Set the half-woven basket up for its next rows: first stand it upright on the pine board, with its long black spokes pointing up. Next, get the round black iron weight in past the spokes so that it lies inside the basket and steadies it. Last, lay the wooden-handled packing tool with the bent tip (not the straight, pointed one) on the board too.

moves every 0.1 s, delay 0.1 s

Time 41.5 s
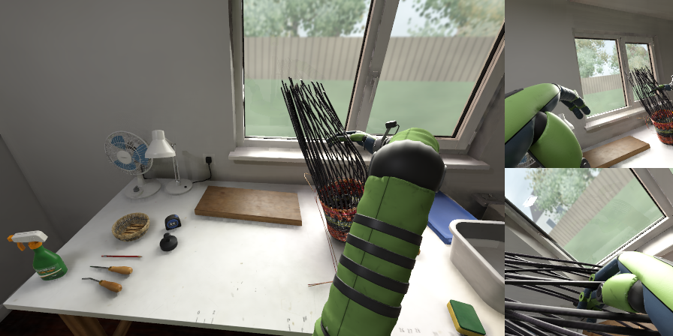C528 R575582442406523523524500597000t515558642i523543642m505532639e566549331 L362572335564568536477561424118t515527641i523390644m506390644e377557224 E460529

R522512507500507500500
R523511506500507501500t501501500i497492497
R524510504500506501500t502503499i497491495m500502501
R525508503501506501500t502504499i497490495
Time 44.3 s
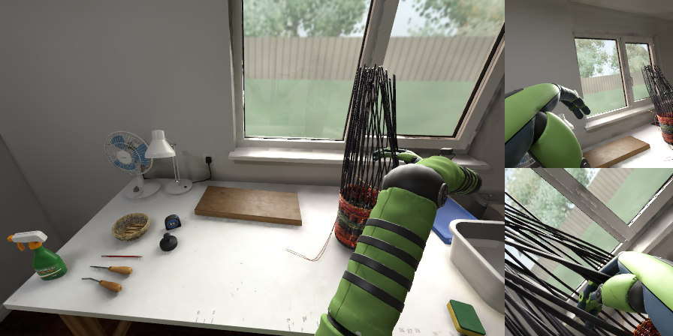C528 R617593438409511541541500591000t516556643i524544644m505535639e582565342 L362572335564568536477561424118t515527641i523390644m506390644e377558224 E460529

hold
R502501497t499481502i499502500m501511505
R503502496t499473503i501509500m501517505
R505504496t499464504i501516501m501528506
R506504496t499460503i499516500m501525505
R508506496t499463503i499518501m501524506
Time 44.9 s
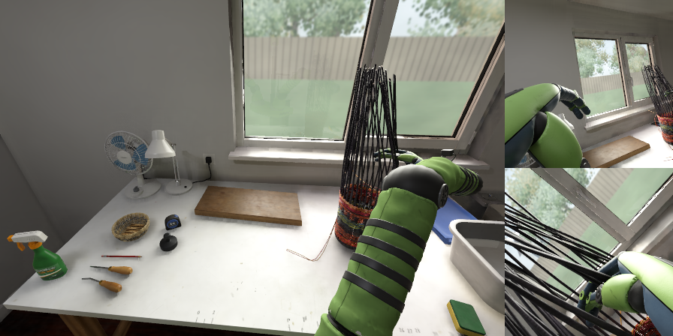C528 R618595437409511541541500591000t516555644i524548642m505543637e583566342 L362572335564568536477561424118t515527641i523390644m506390644e377558224 E460529

R510508495501499501500t499460502i500518502m501523507
R514511494501498501500m501526509
R518513493501497501500t498458503i501515504m501530510
R520515493501497501500t497457502m501533510
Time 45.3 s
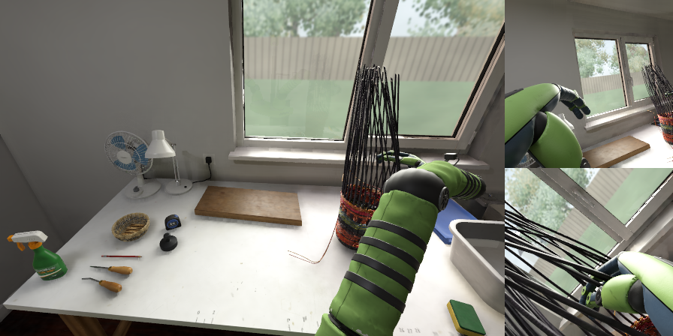C528 R622598436409510540540500592000t516558643i524553641m505548636e586571344 L362572335564568536477561424118t515527641i523390644m506390644e377558224 E460529

R521515492501497502500i502515504m502537509
R520516492501497502500t500480499i501509502m501519502
R520516493500497502500t501491499i499504500m501508501
R518517494500497502500t501494500i498498500m500505499
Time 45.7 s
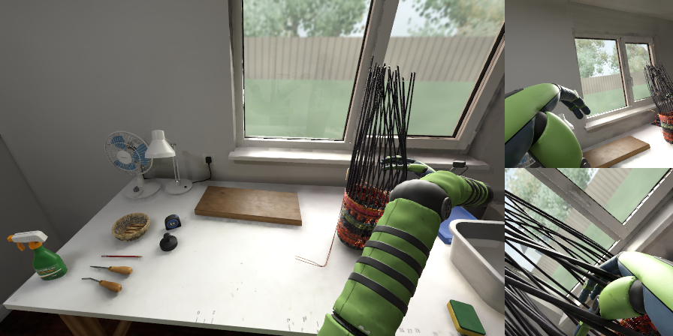C528 R629603434407508536536500593046t514517646i526569645m507586646e593579345 L362572335564568536477561424118t515527641i523390644m506390644e377558224 E460529

R516517495500497502500t500498500m499489498
R512517495501497502500t500501500m499487498
R511517495i500499499m499487499
R508518496501498501500i499500499m500488499
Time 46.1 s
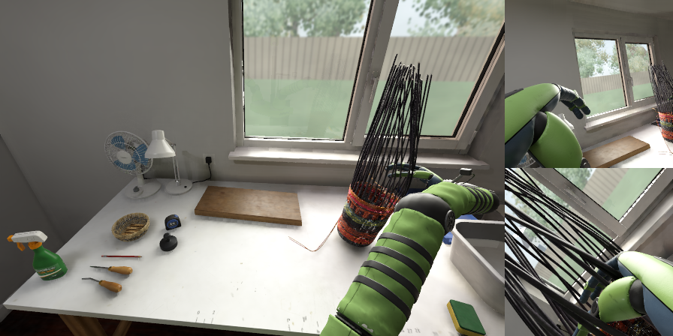C528 R634609433406507533533500594042t514514646i524566645m506576644e598588346 L362572335564568536477561424118t515527641i523390644m506390644e377558224 E460529

R508518497501498501500t501505501i499493498m500499499
R506517498t501511501i499490497m500500498
R506516497500499501500t501511501i499490498
R504510497500499501500t500504500i500497499m500501500
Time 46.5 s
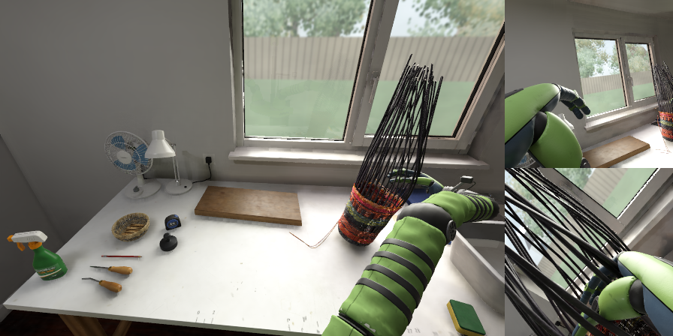C528 R637615432405506531531500595027t515522647i523558642m506571643e602594346 L362572335564568536477561424118t515527641i523390644m506390644e377558224 E460529

Rt500501500i500498501m500498501
Rt500499500
Rt500498499i500499501
hold
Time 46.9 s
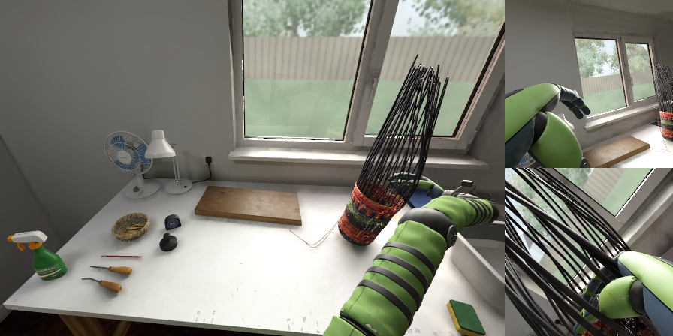C528 R637618432405505530530500595022t515525647i523555643m506569643e603596346 L362572335564568536477561424118t515527641i523390644m506390644e377558224 E460529

hold
Ri500499500m500499500
hold
hold
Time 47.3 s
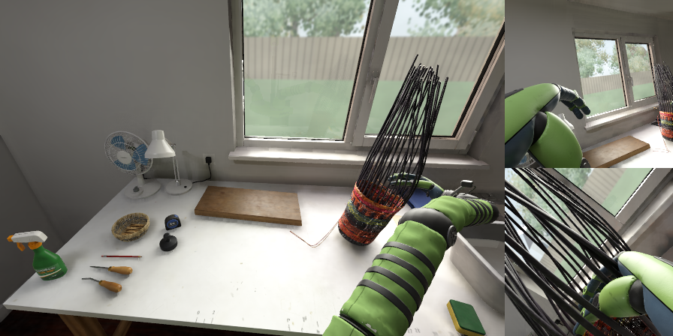C528 R637618432405505530530500595023t515523647i523555643m506568643e603596346 L362572335564568536477561424118t515527641i523390644m506390644e377558224 E460529

hold
R497499499t500502500i500499500e496499504
R494498500t500514500i499492498m500496499
R492498501t501527498i498485494m500492497
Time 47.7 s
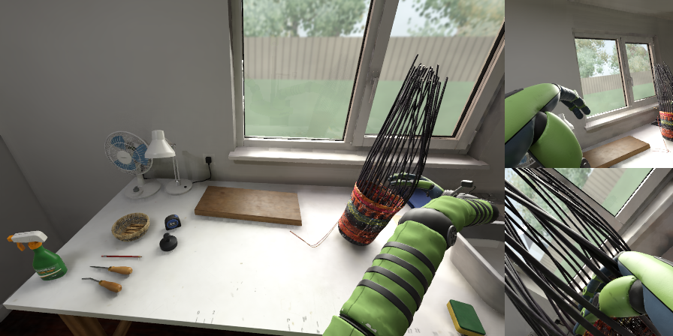C528 R637618432405505530530500595021t515525647i523554643m506568643e602596347 L362572335564568536477561424118t515527641i523390644m506390644e377558224 E460529

R491497502t502535495i497482491m499490496
R492498501
R492497501t504530493i496479491m500489498
R493497500t505526494i496478491m500492500
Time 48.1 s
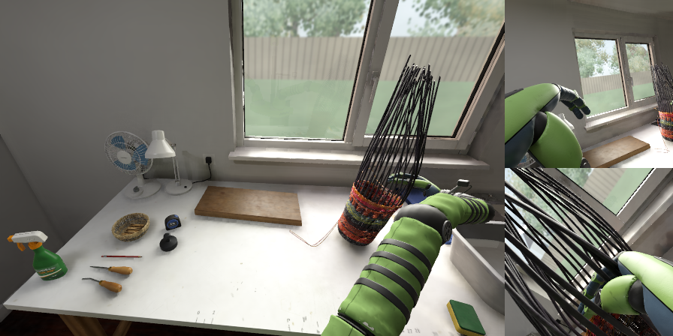C528 R634617433405505530530500595000t513543646i522549641m505557639e600593348 L362573335564568536477561424118t515527641i523390644m506390644e377558224 E460529

R494496500500500500500t505521495i496478492m500494501
R495494500500500499500t506514497i497488497m500492500
R496492499t506507499i499493499m500494500
R497487499500500498500t507504499i500495499
